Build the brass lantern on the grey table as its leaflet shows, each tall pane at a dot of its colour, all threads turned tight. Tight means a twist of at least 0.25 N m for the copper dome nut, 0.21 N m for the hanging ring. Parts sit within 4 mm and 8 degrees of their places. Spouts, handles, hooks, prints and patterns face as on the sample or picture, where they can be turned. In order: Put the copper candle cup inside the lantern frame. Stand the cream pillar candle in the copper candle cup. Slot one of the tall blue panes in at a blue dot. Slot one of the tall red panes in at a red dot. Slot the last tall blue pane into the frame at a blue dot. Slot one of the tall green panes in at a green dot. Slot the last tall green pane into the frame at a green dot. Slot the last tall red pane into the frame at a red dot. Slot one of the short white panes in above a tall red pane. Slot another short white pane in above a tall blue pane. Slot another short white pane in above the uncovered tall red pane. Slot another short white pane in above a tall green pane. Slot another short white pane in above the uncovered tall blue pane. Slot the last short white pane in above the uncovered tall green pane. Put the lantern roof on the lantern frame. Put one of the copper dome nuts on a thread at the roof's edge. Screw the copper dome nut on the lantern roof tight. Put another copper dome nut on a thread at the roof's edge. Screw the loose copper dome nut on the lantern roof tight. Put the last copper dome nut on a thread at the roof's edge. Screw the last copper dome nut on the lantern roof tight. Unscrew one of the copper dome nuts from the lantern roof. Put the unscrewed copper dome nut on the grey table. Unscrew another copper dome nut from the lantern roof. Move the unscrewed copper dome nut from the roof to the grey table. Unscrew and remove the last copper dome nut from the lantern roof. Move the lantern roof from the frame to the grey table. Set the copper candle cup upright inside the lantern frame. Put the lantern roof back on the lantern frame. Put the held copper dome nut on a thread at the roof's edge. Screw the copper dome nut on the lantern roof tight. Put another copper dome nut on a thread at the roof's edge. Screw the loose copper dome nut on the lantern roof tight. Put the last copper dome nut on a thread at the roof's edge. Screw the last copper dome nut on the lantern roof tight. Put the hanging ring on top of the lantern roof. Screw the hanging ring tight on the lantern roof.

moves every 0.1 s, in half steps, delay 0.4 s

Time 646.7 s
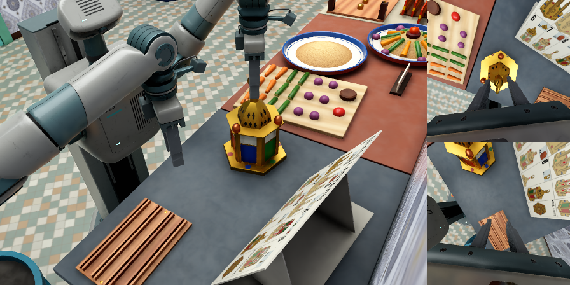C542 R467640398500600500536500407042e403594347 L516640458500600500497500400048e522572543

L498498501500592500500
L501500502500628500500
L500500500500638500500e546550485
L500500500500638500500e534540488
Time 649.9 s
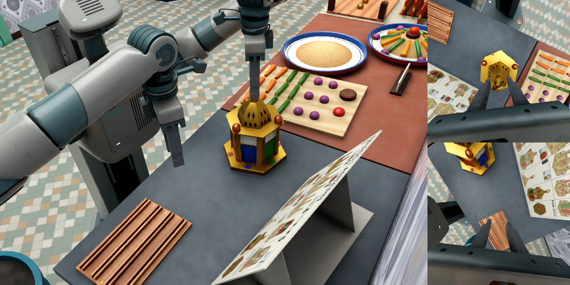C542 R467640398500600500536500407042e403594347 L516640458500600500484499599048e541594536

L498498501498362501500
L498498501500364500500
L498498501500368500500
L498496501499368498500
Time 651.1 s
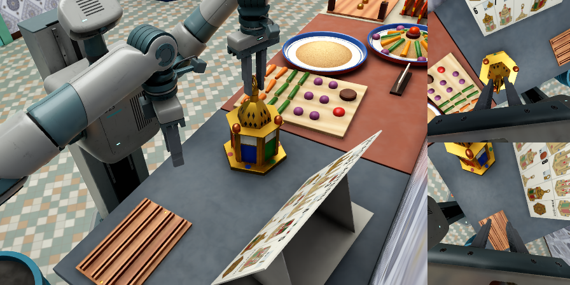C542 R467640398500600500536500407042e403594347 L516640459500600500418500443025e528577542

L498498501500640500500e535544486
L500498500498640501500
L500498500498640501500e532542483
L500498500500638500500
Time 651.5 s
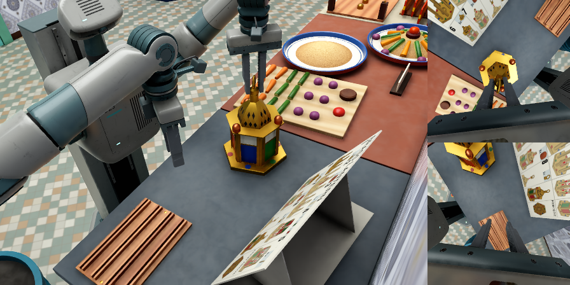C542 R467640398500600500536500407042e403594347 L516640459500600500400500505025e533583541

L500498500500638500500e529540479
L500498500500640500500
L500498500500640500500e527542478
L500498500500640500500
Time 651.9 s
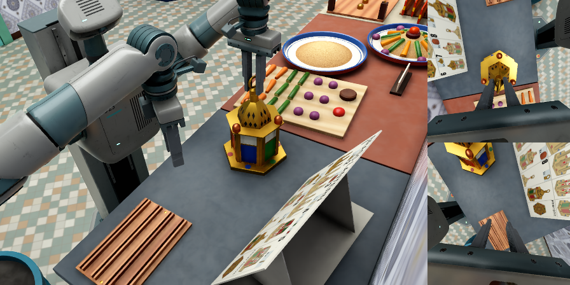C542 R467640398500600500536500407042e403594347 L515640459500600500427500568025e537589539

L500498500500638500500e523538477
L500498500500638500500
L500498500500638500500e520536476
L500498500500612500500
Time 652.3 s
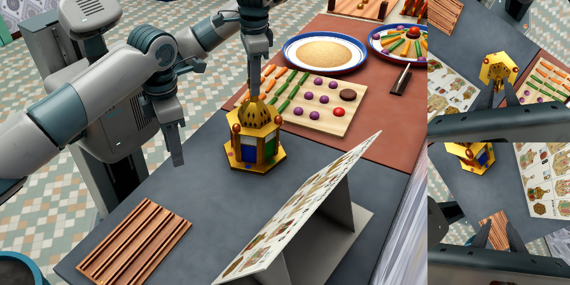C542 R467640398500600500536500407042e403594347 L515640459500600500497500600025e542595536

L500498500498570501500
hold
hold
hold
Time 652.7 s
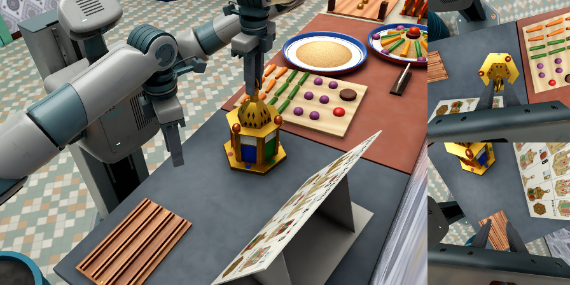C542 R467640398500600500536500407042e403594347 L515640459499600501569500572025e546602532

hold
L500498500500454500523
L500498500500408500500e488476516
L498498499500370500500
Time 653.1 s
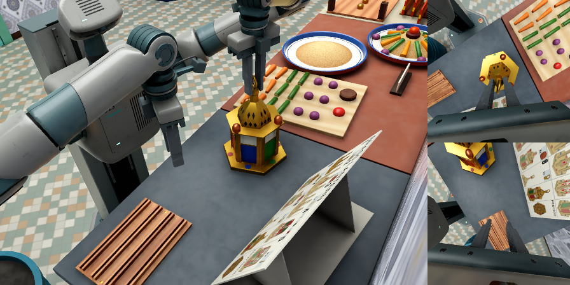C542 R467640398500600500536500407042e403594347 L515640459499600500583500556025e547604530

L496496501499358498500e476458525
L496496501499354498500
L498498501499354498500e475458524
L498498501500354500500
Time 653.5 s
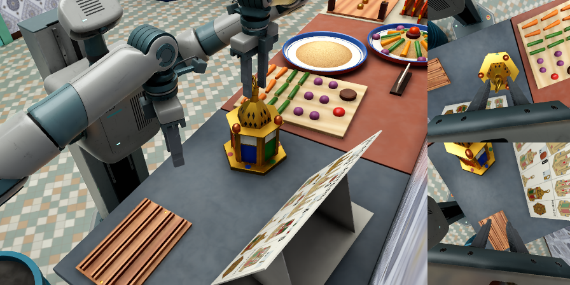C542 R467640398500600500536500407042e403594347 L516640459499600501555500583048e545601532

L498498501498356501500e472460520
L498498501500356500500
L498498501499356498500e468456517
L498498501499356498500
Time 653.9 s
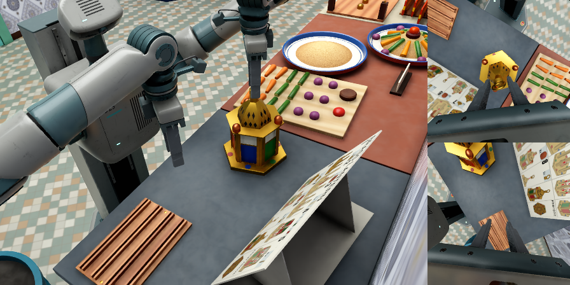C542 R467640398500600500536500407042e403594347 L516640459500600500476500597048e541594536

L498498501499354498500e465454516
L498498501500354500500
L498498501500354500500e462454513
L498498501500356500500
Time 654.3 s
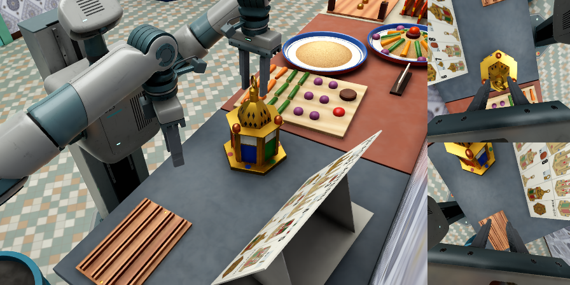C542 R467640398500600500536500407042e403594347 L516640459500600500418500557048e538589539

L498496501499364498500
L498496501499402498500
L498498501499452498473
L498498501500522500500e506506498
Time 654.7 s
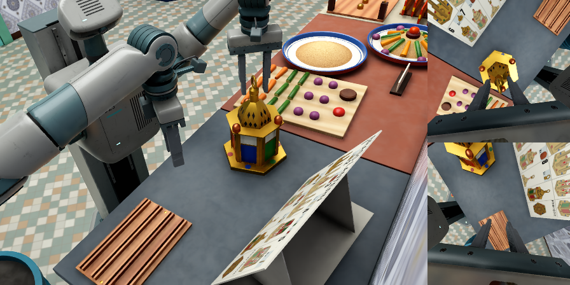C542 R467640398500600500536500407042e403594347 L516640459500600500403500478048e532582541

L498500501500580500500
L498498501500616500500
L498498501498630501500e538544489
L499498502498634501500
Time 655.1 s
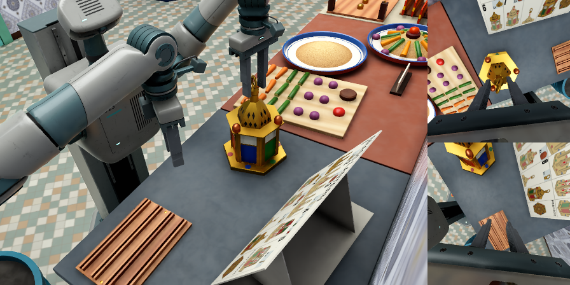C542 R467640398500600500536500407042e403594347 L516640459500600500426500433030e527576542

L499498502500634500500
L499498502500634500500e535542484
L501498502500634500500
L501498502500634500500e531540483
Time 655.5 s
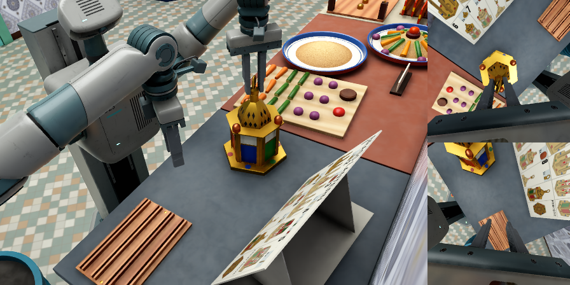C542 R467640398500600500536500407042e403594347 L516640458500600500401500488025e531581541

L501498502500634500500
L501498502500634500500e528540480
L501498502500634500500
L501498502500634500500e523538479
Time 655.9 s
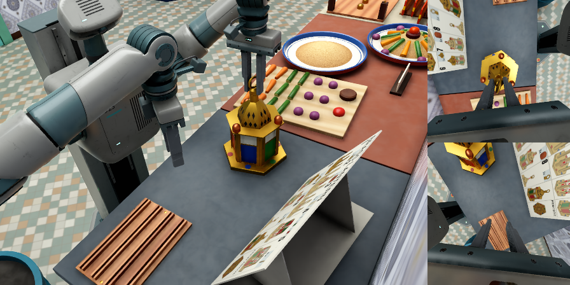C542 R467640398500600500536500407042e403594347 L515640458500600500426500568025e538590539

L500498500500626500500
L500498500500590500500
L500498500500550500500
hold
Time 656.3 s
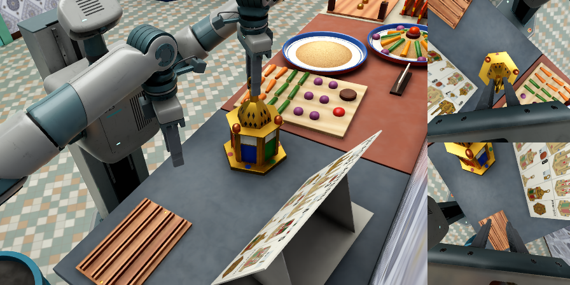C542 R467640398500600500536500407042e403594347 L515640459500600500484500599025e541594536

hold
hold
hold
L502498499500534500500e496492501
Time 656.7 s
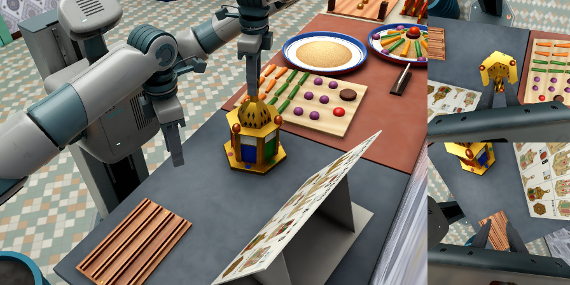C542 R467640398500600500536500407042e403594347 L515640459499600500533500594025e544600534

L502498499500568500500e498494501
L502498499500598500500e496490501
L502498499499600498500e499498498
L500498500499574498500
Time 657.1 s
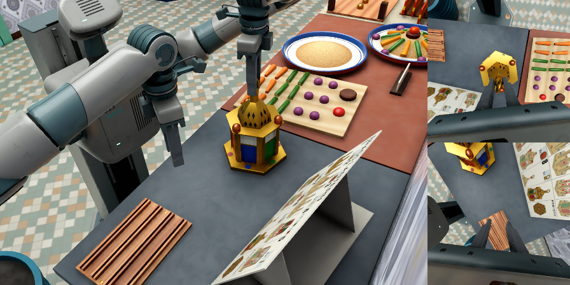C542 R467640398500600500536500407042e403594347 L515640459499600500534500594025e544600534

L500498500499534498523
L499498498499470498500e493488504
L499498498499416498500
L499498498499380498500e478464519
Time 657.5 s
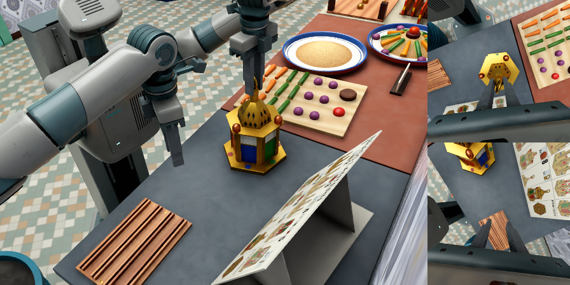C542 R467640398500600500536500407042e403594347 L515640459499600500576500565025e544598534

L499498498500364500500
L502498499500360500500e472458520
L498498501500358500500
L499496502499360498500e469458517
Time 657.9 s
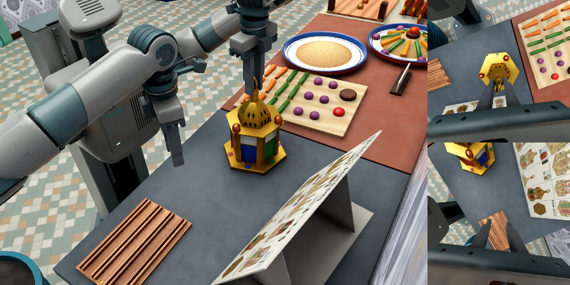C542 R467640398500600500536500407042e403594347 L515640459499600500564500577025e543597535

L496496501499360498500
L498498501500362500500e466456514
L498498501500362500500
L498498501500362500500
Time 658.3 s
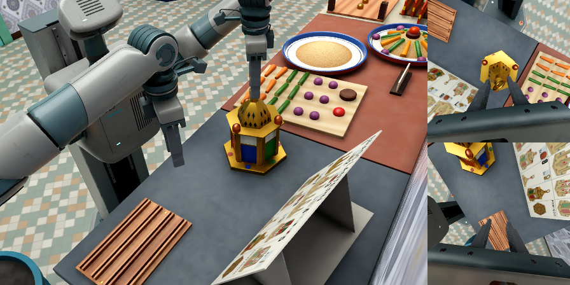C542 R467640398500600500536500407042e403594347 L516640458499600500491500600048e539591538

L498498501500360500500e461456509
L498498501500360500500
L498498501499360498500e452450507
L498498501499362498500
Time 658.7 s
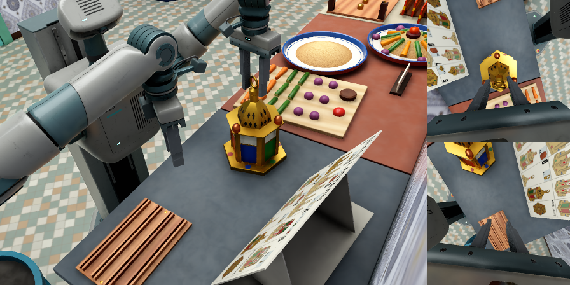C542 R467640398500600500536500407042e403594347 L516640459500600500417500555048e532582541

L498498501499370498500e451452501
L498498501500406500500
L498498501500454500473
L498498501500516500500e527526494
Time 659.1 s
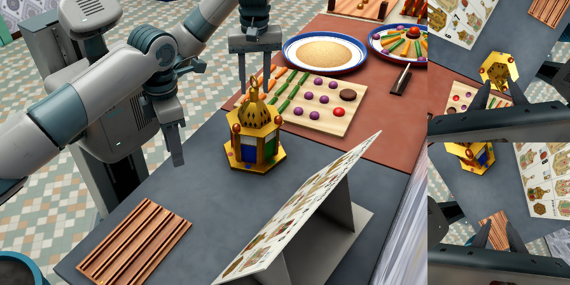C542 R467640398500600500536500407042e403594347 L516640458500600500402500479048e525574543

L498498501500564500500
L499498502500594500500
L499498502500606500500
L499498502500610500500e538540489
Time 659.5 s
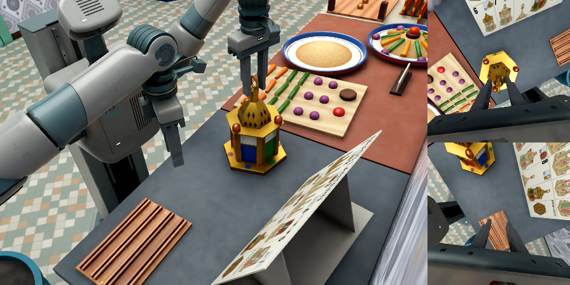C542 R467640398500600500536500407042e403594347 L516640458500600500418500443026e520570543

L499498502500606500500
L499498502500576500500
hold
hold
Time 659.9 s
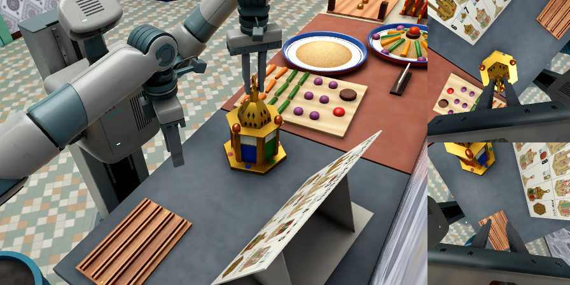C542 R467640398500600500536500407042e403594347 L516640458500600500401500489026e528577542

L501498502
hold
hold
L501498502500530500492
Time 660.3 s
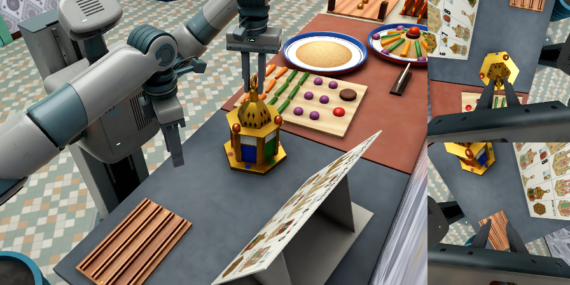C542 R467640398500600500536500407042e403594347 L515640458500600500404500530026e532582541

L501498502500554500500
L501498502500552500500e515516494
L501498502500532500500
hold
hold
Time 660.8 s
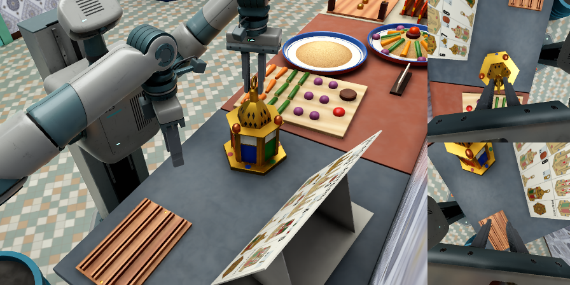C542 R467640398500600500536500407042e403594347 L515640458500600500406500533025e532582541

hold
hold
hold
hold
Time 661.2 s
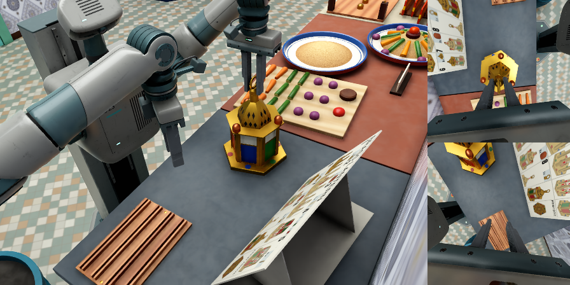C542 R467640398500600500536500407042e403594347 L515640458500600500416500554025e534584540

L501498502500528500500
L501498502500552500500
L501498502500552500500
hold
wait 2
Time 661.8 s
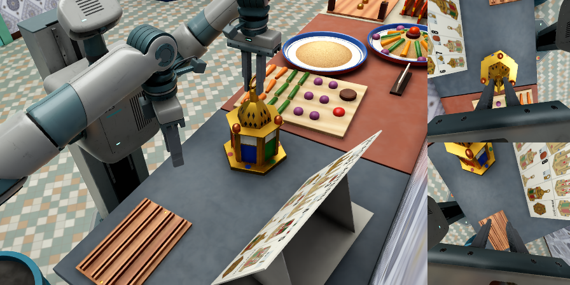C542 R467640398500600500536500407042e403594347 L515640458500600500420500560025e534585540

hold
L501498502500530500500e503506497
L501498502500554500500
L501498502500552500500
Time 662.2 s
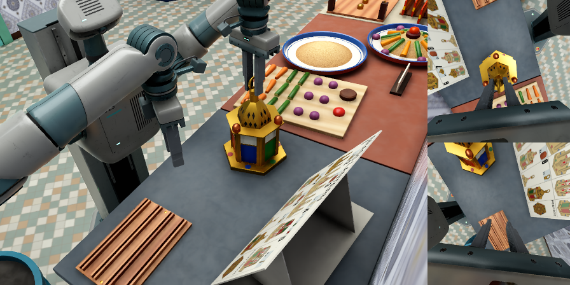C542 R467640398500600500536500407042e403594347 L515640458500600500433500574025e536587539

hold
hold
hold
hold
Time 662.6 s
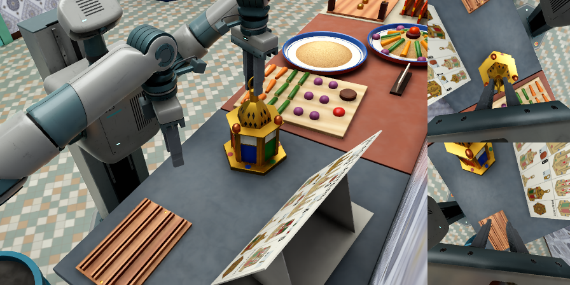C542 R467640398500600500536500407042e403594347 L515640459500600500447500585025e537588539

L500498500500530500500
L500498500500554500500e512516492
L500498500500554500500
hold
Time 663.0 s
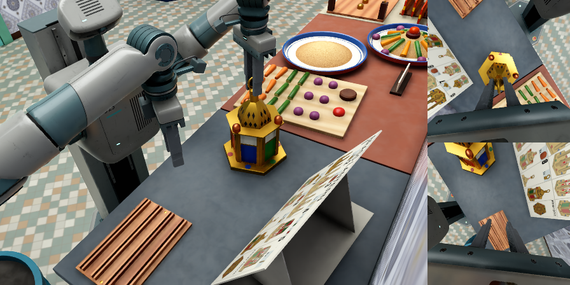C542 R467640398500600500536500407042e403594347 L515640459500600500454500589025e538589539

hold
hold
hold
L500498500500528500500
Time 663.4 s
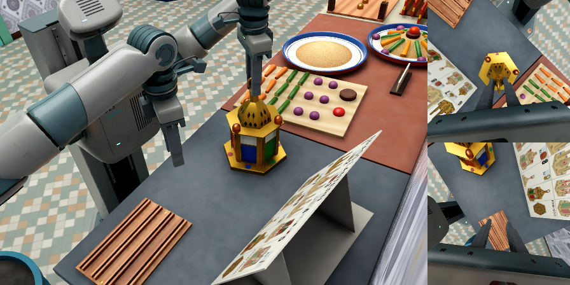C542 R467640398500600500536500407042e403594347 L515640459500600500478500597025e539591538

L500498500500552500500
L500498500500552500500
L500498500500532500500
hold
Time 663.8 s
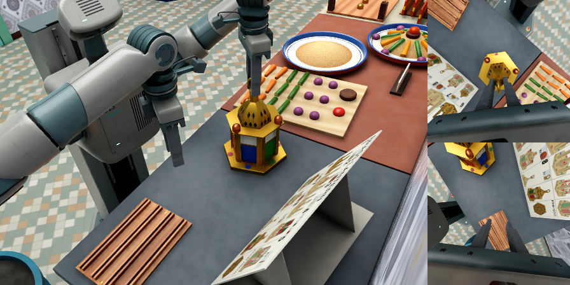C542 R467640398500600500536500407042e403594347 L515640459500600500479500598025e539591538

hold
hold
L500498500500528500500e503504497
L500498500500552500500
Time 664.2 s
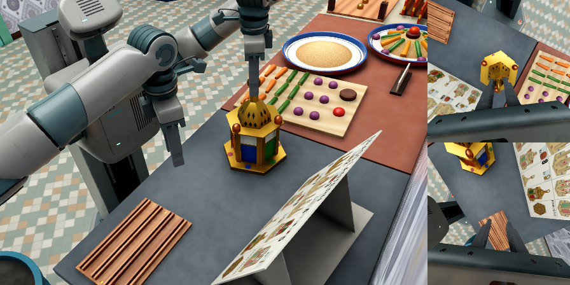C542 R467640398500600500536500407042e403594347 L515640459500600500505500600025e541594536

L500498500500552500500
L502498499500532500500
hold
hold
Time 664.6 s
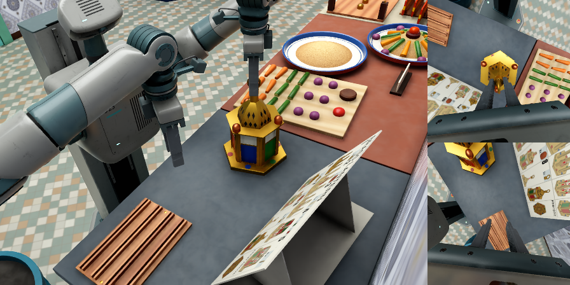C542 R467640398500600500536500407042e403594347 L515640459500600500517500599025e541594536

hold
L500498500498528501500
L500498500498552501500e510516491
L500498500500552500500
